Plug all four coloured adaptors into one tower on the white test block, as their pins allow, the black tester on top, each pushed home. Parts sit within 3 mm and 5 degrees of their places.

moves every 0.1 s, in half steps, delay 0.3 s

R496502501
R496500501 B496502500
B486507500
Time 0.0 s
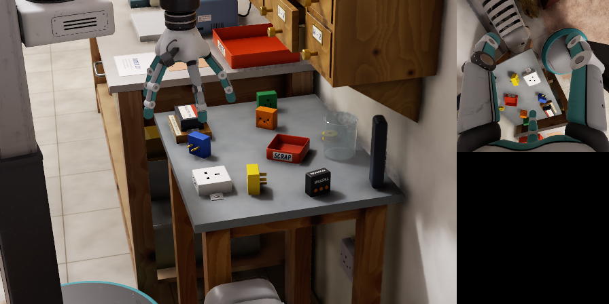C527 R477645599500600500460500592158t500410647i585472647m553573647r447573647l415472647e424505651

B473513500
B461519500
B453524499
B447527497
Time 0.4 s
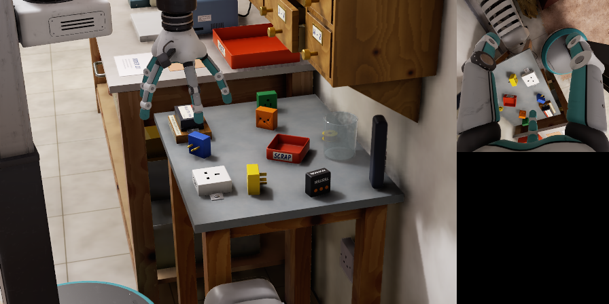C527 R471645599499600500460500592158t500410647i585472647m553573647r447573647l415472647e417505651

B444527496
B452522500
B464517501
B476512501
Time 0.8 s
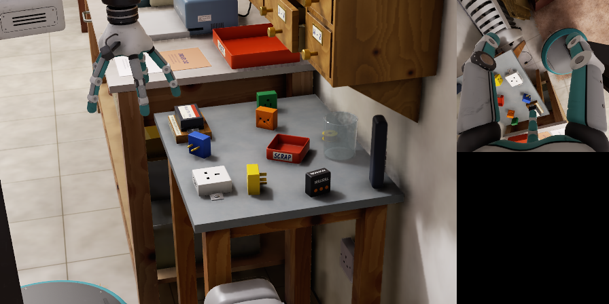C527 R443643601500600500461500592158t500410647i585472647m553573647r447573647l415472647e396507649

B489506501
hold
hold
hold
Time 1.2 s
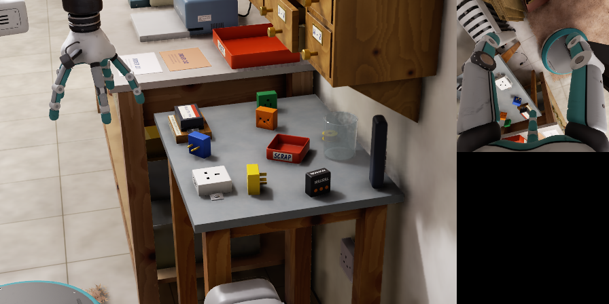C527 R430644601500600500461500592158t500410647i585472647m553573647r447573647l415472647e383508649

hold
hold
hold
hold
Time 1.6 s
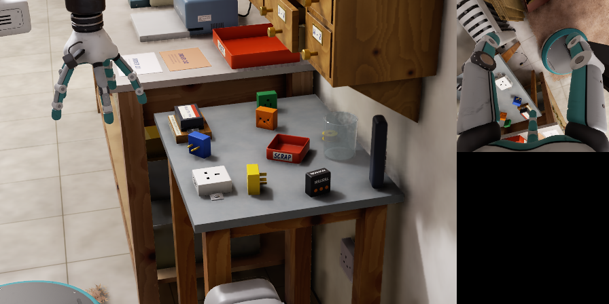C527 R432645601500600500460500592158t500410647i585472647m553573647r447573647l415472647e384508649

hold
hold
R500510502e496504503
R498522502e496516503
R498534502e495530505
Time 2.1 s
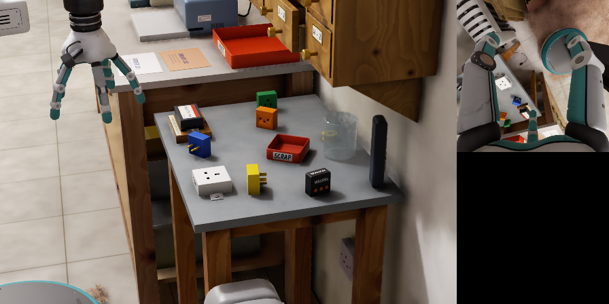C527 R432644601500600500460500592158t500410647i585472647m553573647r447573647l415472647e384508649

R500544500e496538503
R500552500e500542500
R500552502e500540500
R498546502e497538504
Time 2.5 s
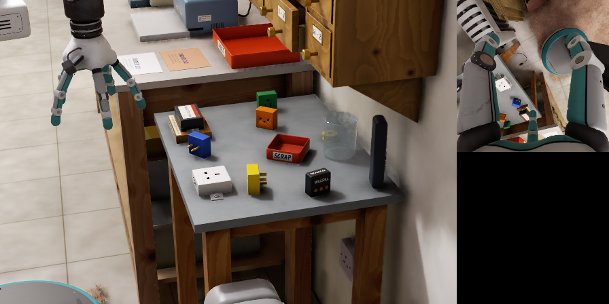C527 R431650601500600500460500592158t500410647i585472647m553573647r447573647l415472647e384514649

R498540502e495536505
R498540502e495536505
R498542502e495536505
R500542502e495536505
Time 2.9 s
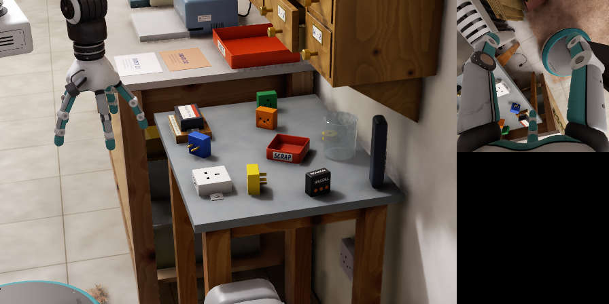C527 R432661601500600500460500592158t500410647i585472647m553573647r447573647l415472647e385524648

R500540500e495536505
R500540500e495536505
R498540502e493536505
R498540502e495536505
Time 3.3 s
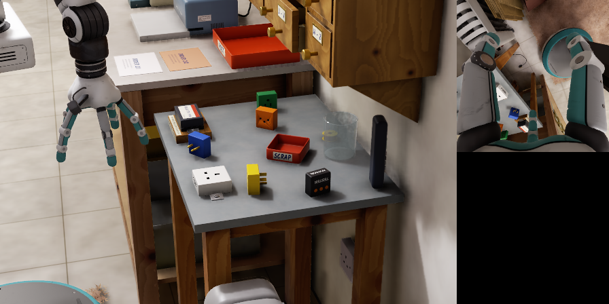C527 R432670601500600500460500592158t500410647i585472647m553573647r447573647l415472647e385533648

R498540500e495536505
R500532500e491534509
R500520502e488524511
hold
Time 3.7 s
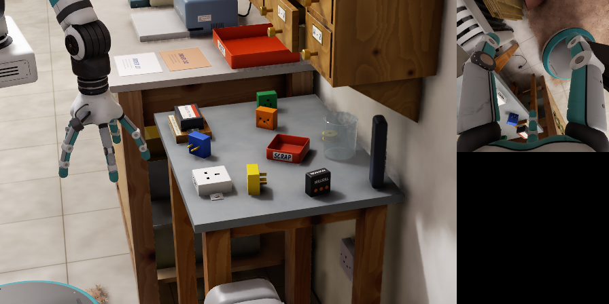C527 R431678601500600500460500592158t500410647i585472647m553573647r447573647l415472647e385542648

hold
hold
hold
hold
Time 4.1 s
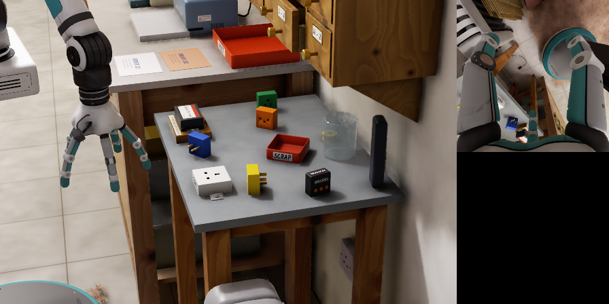C527 R432682601500600500460500592158t500410647i585472647m553573647r447573647l415472647e384545649

R503504506502504500500t500502500i498501500m499498500r501498500l502501500
R510504517506510501500t500506500i494502500m497495500r503495500l506502500
R522506533512522502500t500509500i492503500m495493500r505493500l508503500
R532508549516532504500t500510500i490503500m494492500r506492500l510503500
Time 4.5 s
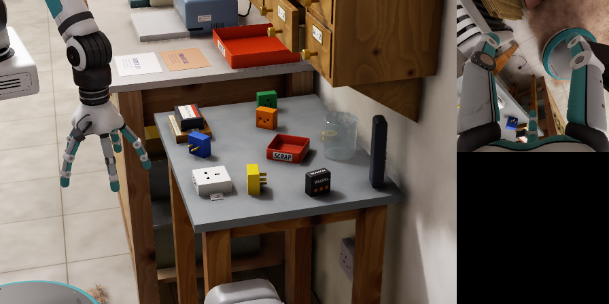C527 R432682601500600500461500592158t500410647i585472647m553573647r447573647l415472647e384545649

R540508562520540505500t500509500i490503500m494492500r506492500l510503500
R547508569524546505500t500507500i490503500m494491500r506491500l510503500
R549508571525548507500t500506500i491503500m494492500r506492500l509503500
R551508571525546507500t500505500i496501500m498497500r502497500l504501500
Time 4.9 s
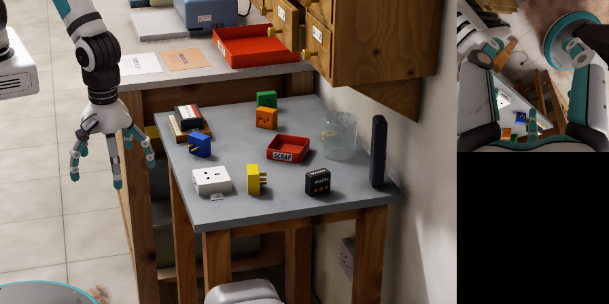C527 R437683609499599510479490597142t500421647i575476647m547564647r453564647l425476647e388547649

R551508573527546510500t500506500i497501500m498497500r502497500l503501500
R551506573527548510500t500503501i489504500m493491500r507491500l511504500
R553506574527548512500t500497500i500500499m500500499r500500499l500500499
R553504574527546512500t500499500i501500500m500501500r500501500l499500500
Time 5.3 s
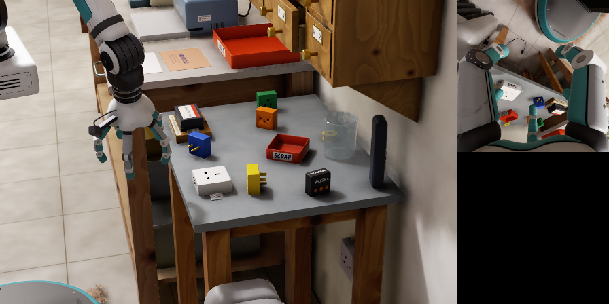C527 R448684624500596526511474596125t500428647i566478647m541556647r459556647l434478647e393550649

R553506574528546514500t500501499i501500500m500501500r500501500l499500500
R555506572528548516500t500503499i501499500m501501500r499501500l499500500
R555504572528546516500l499500500
R555502572530546516500t500501500
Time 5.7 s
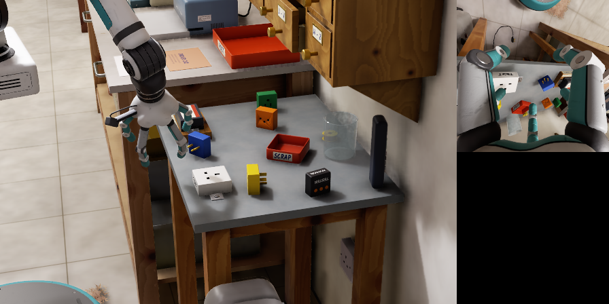C527 R461685642505588546551458575121t500429647i564479647m539554647r460554647l436479647e402555650

R555502572530546518500i501500500
R557502570530544520500
R555502570532542520500
R555502570534542521500
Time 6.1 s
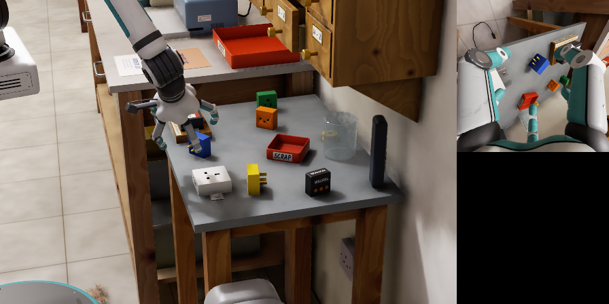C527 R475685659513578562578454542119t500432647i564479647m540554647r460554647l436479647e409560651

R555502570535542523500
R555500568535540523500
R554500566537536523500
R554498566541534524500
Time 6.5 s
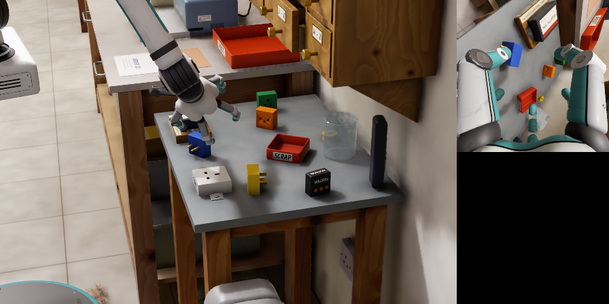C527 R486685673521566572592461509119t500432647i564479647m540555647r460555647l436479647e415565653

R552498563543534526500
R550498561543532526500
R550498561543530524500
R549498559543526524500
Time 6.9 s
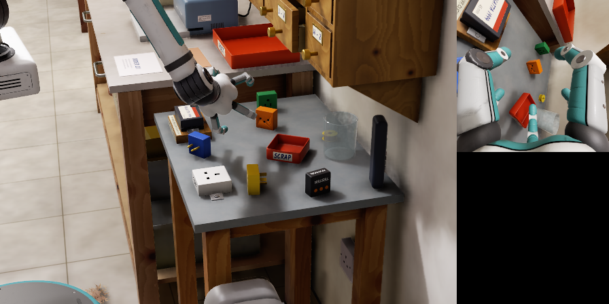C527 R501684690533546582594486470119t500432647i564479647m540555647r460555647l436479647e424575657

R542498550540522521500
R531498540532518518500
R519500525521514511500
R510500513511508506500
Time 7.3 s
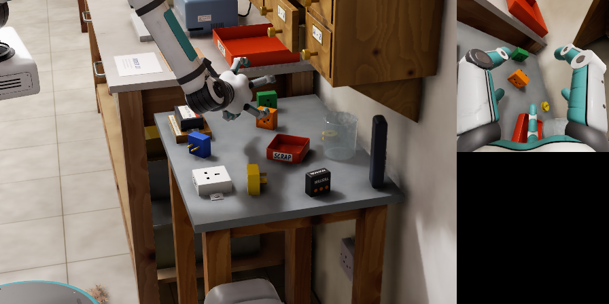C527 R513682703543526586586517452119t500432647i564479647m540555647r460554647l436479647e431584663

R503500504
hold
hold
hold
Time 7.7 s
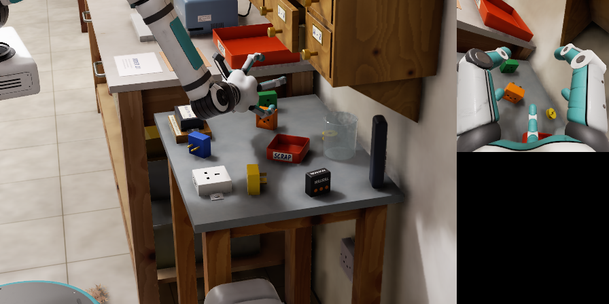C527 R517682708549518585580531448119t500432647i564479647m540555647r460554647l436479647e432586665

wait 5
R499508504502500500500
R501516510
R504526517
R508532519500500498500
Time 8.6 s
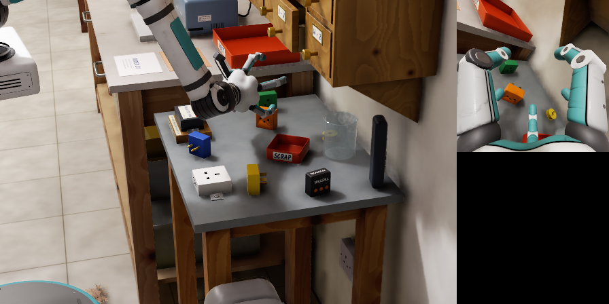C527 R517682708549518585580531448119t500432647i564479647m540555647r460554647l436479647e433587665

R509536521
R509536521
R509536521500500500500
R510534519t500502500i499500500m499499500r501499500l501500500
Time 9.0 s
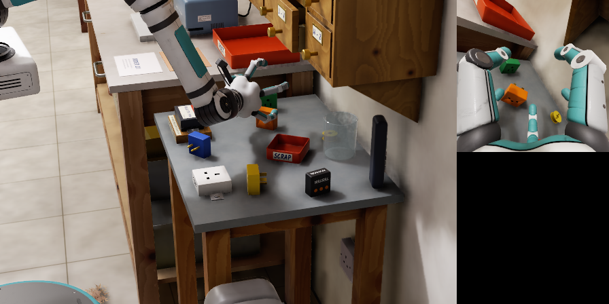C527 R519689712549517586580530448119t500432647i564479647m540555647r460555647l436479647e436593667

R508528515t500506500i496501500m497496500r503496500l504501500
R504522513t500505500
R503514508i496501500l504501500
R501508504t500504500i491503500m495493500r505493500l509503500
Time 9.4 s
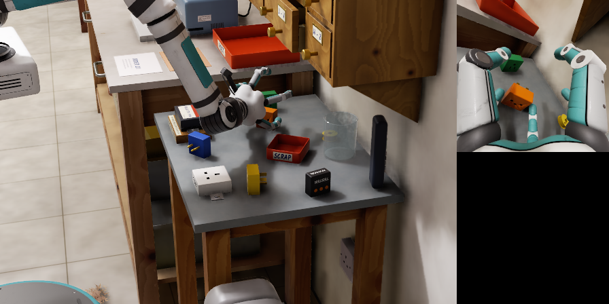C527 R522695716549517586580531449118t500433647i564479647m540554647r460554647l436479647e438599669

R500504502t500498500i499500500m499499500r501499500l501500500
R498504500t500501500i498501500m498498500r502498500l502501500
Rt500502500i497501500m498498500r502498500l503501500
hold
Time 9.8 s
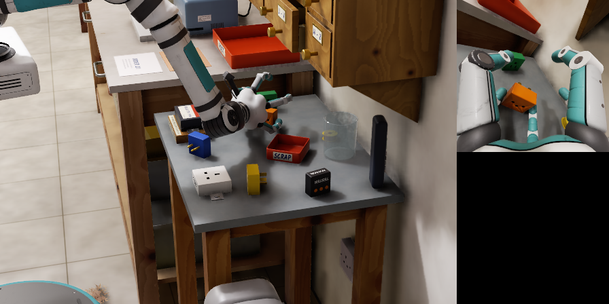C527 R523698718549517586580531448105t500439647i557481647m536549647r464548647l443481647e439602670

R498502500t500504500
Rt500506499i492503499m495492499r505492499l509503499
Rt500516498i478507496m486481496r514480496l522507496
Rt500521496i471510492m482475492r518474492l530510492
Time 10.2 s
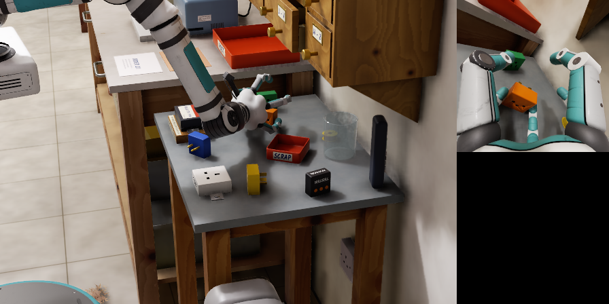C527 R523698718549517586580531448100t500440647i554482647m534546647r466547647l445482647e439603670

Rt500497501i507498501m504506501r495502501l495501501
Rr489508502l486503502
Rr484510502l481504502
Rr489505500l489503500
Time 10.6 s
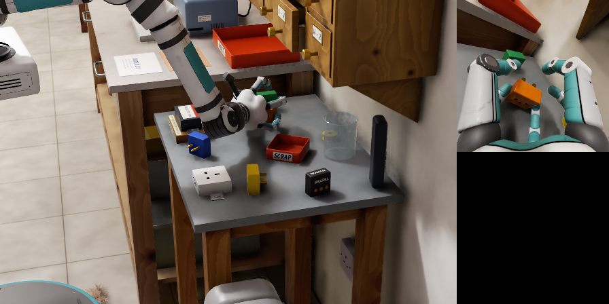C527 R523699718549517586580531448065t500457644i533489643m520528643r481540645l460479645e439603670

Rr495500500l497501500
Rr500498500l502500500
R498498500r503497500l504499500
R496492499
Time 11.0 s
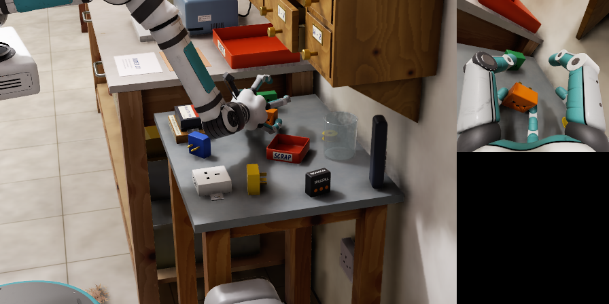C527 R523699718549517586580531448099t500444647i553483647m533545647r463549647l442483647e439603670

R495482495l503500500
R495472491
R492466487r501498500
R490466485r502498500l502501500
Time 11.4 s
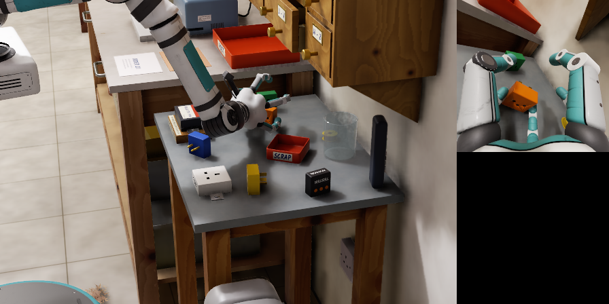C527 R522697717549517586580531448097t500444647i553483647m533545647r466547647l445482647e438601670

R492474487
R493484491
Rr501498499l502502499
hold
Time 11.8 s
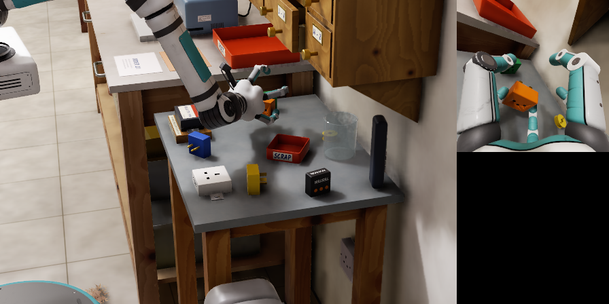C527 R521690714549517585580530448096t500444647i553483647m533545647r467546647l446482647e436594668

hold
Rr499498500
hold
hold
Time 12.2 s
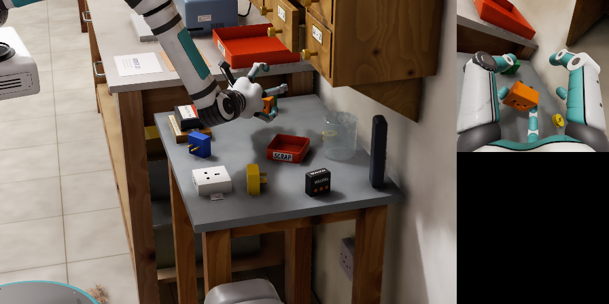C527 R520689714549517586580531448096t500444647i553483647m533545647r468546646l447482646e436593668

hold
R495500495494498497500r499498500l501502500
R490498487489494492500
R484496472478488485500
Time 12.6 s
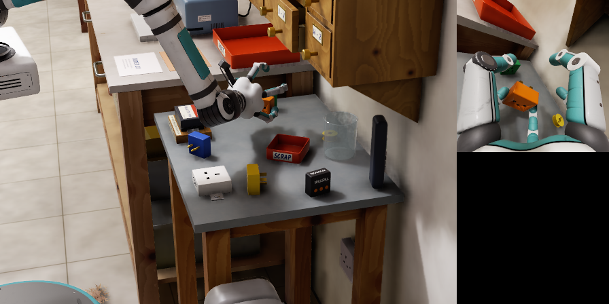C527 R520689714549517586580531448096t500444647i553483647m533545647r467546646l447482646e436593668

R475496460466482479500
R468494451457476474500
R465496445453474472500
R466496441453472472500
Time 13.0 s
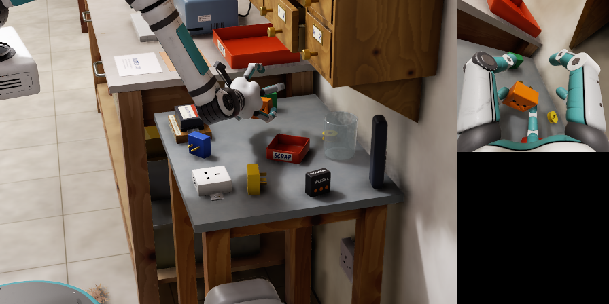C527 R517688708544526586587513452096t500444647i554483647m533545647r467546646l447482646e433588665

R464496439453470472500l501503501
R464496439453468472500
R464498439453466474500
R464498437455464474500r500498501
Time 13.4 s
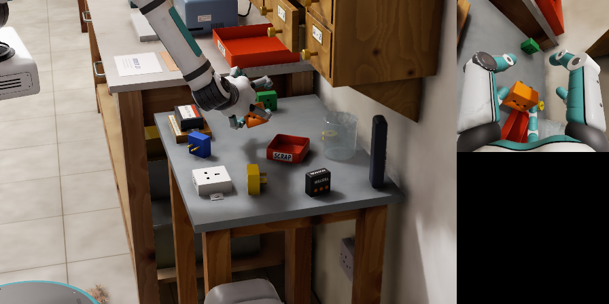C527 R509688695534548581594479472096t500444647i554483647m533545647r467546646l446482646e427578660

R462500436457462474500
R462502436457462474500
R462504436457462476500r500497500l502502499
R464508437457460478500
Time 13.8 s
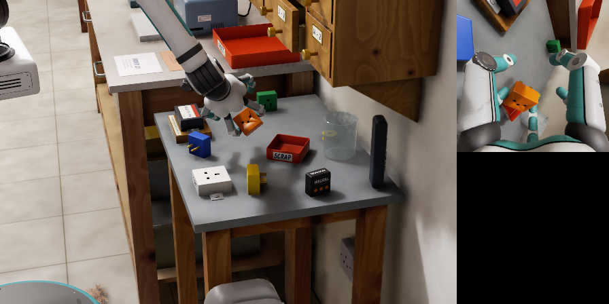C527 R501688681526568569590457509097t500444647i554483647m533545647r466546647l446483647e421570658

R462510434457460478500
R462512434456458480500
R462514436456456482500r500497499
R462516434458456482500
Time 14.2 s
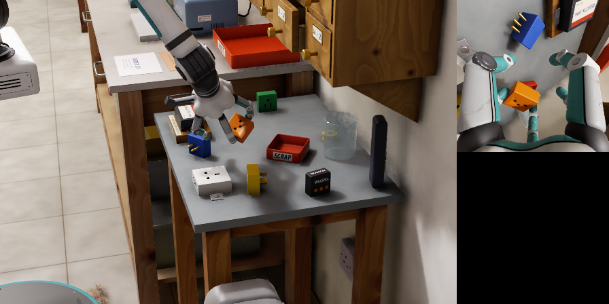C527 R492690666522583551572451549096t500444647i554483647m533545647r467546647l447482647e415563657

R462518434458456484500l501503500
R462522436459456486500
R466526439459458488500
R469526445463462491500
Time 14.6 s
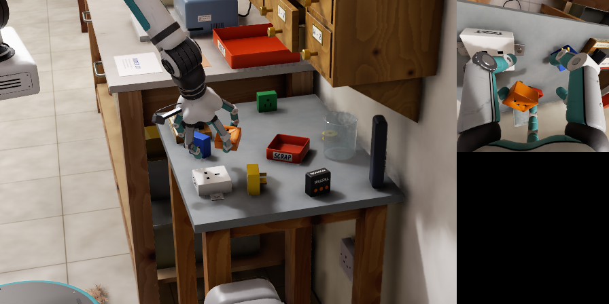C527 R484693650520594529543465583096t500444647i554483647m533545647r467546647l447482647e410559657

R474524454471468492500
R482518469480478495500
R488512484490488499500
R495506495496496499500
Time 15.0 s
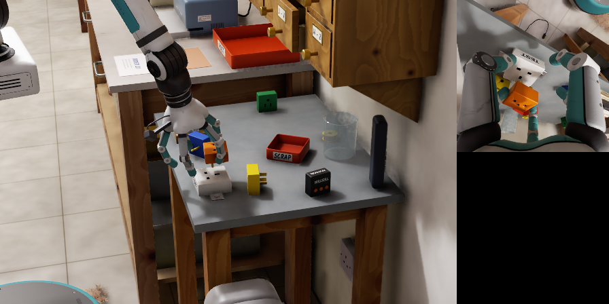C527 R478699638522597509514488598096t500444647i554483647m533545647r467546647l446483647e408557656

R496502499498500500500
hold
Rl501503500
R498502502
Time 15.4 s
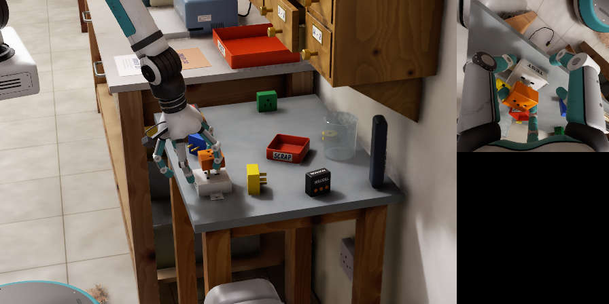C527 R476700635522597506508492599096t500444647i554483647m533545647r467546647l446483647e408558656

hold
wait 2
R498500500500500502500r499497500
R498502500499500504500
R498504502499500506500
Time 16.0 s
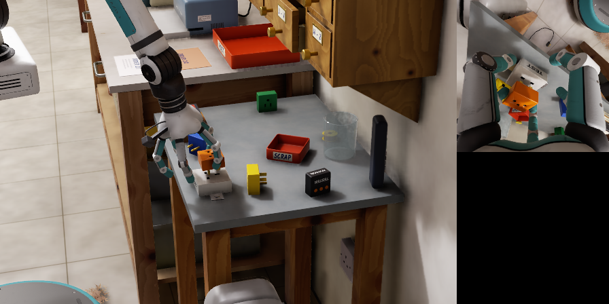C527 R476700635522597505509493599096t500444647i554483647m533545647r467546647l446483647e408557656

R498508502497500506500
R498510502
R498510500
R498510500
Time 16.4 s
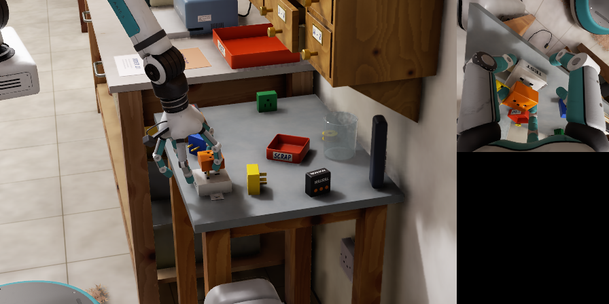C527 R476701636518598504509494599096t500444647i554483647m533545647r467546647l446483647e410558656

R498510500
R498508500
R498506500
hold
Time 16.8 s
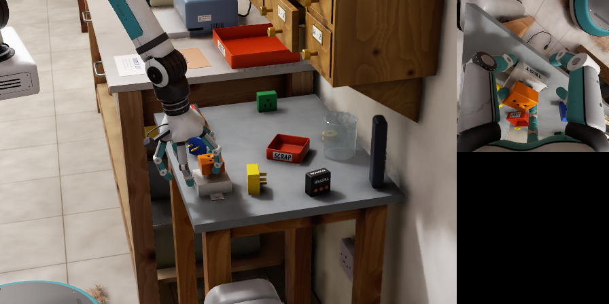C527 R476703636517598504509494599096t500444647i554483647m533545647r467546647l446483647e411560656

hold
hold
hold
Rl502502500
Rr500496500
